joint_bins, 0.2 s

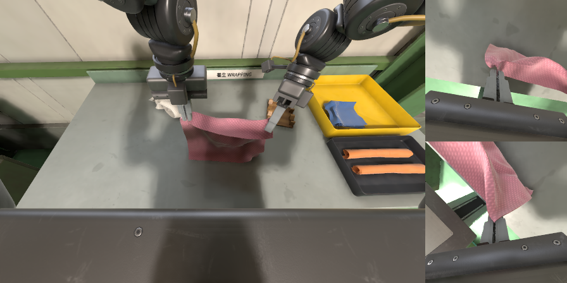R joints 125 37 -111 123 -53 48 -46, 361 -158 204, -41 30 -86, 70 -51 -51, 2. L joints 135 12 -103 123 -62 35 27, 374 67 236, 0 0 -100, 3 -100 0, 2. Torso joints 632. Base. Head 0 58. Camera 119 0 514, 53 0 -85, 0 -100 0

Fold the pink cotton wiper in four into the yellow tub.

124 121 117 114 129 127 115 1 121 126 120 120 127 121 118 0 129 128 128 128 128 128
